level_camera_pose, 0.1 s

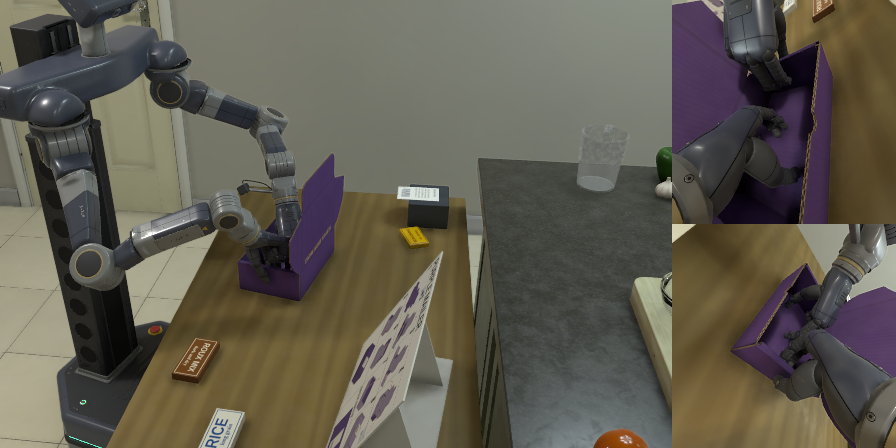R -157 959 1418, 23 95 -21, 38 11 92, 11, tips 16 34 123, 23 60 124, 5 61 124, -10 42 58, -21 41 52. L -121 991 1546, 2 100 1, -26 0 97, 61, tips 14 -9 124, 24 -89 125, 6 -81 125, -10 -41 62, -22 -39 56. Base. Camera 1008, 0 50 87, 100 0 0
R461740605523595479538511592011t500500500i500500500m500500500r500500500l500500500 L470748637502600501474500597061t500500500i500500500m500500500r500500500l500500500 B500500500

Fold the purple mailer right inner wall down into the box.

R462741606520594471537520591020t500495499i501507500m500507500r500500501l500499502 L470752638502600502474499597059t501498501i500502500m500498501r500500501l500500501
